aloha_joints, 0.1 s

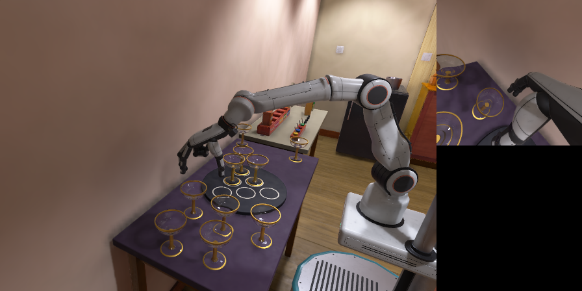R joints -28 24 81 -22 46 4, 696 335 169, -1 -1 -100, 95 31 -2, 124, tips 22 -6 177, 34 139 178, 9 138 178, -14 57 94, -31 56 85. Torso joints 346. Base. Camera 245 1079 674, 42 -81 -42, -87 -48 5
[-0.489, 0.421, 1.415, -0.382, 0.803, 0.062, 0.91, 0.022, -0.006, 0.177, 0.034, 0.139, 0.178, 0.009, 0.138, 0.178, -0.014, 0.057, 0.094, -0.031, 0.056, 0.085, 0.346, 0.000, 0.000, 0.000]

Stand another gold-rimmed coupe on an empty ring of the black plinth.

[-0.506, 0.479, 1.349, -0.283, 0.785, -0.070, 0.91, 0.022, -0.006, 0.177, 0.034, 0.139, 0.178, 0.009, 0.139, 0.178, -0.014, 0.057, 0.093, -0.030, 0.056, 0.085, 0.346, 0.000, 0.000, 0.000]
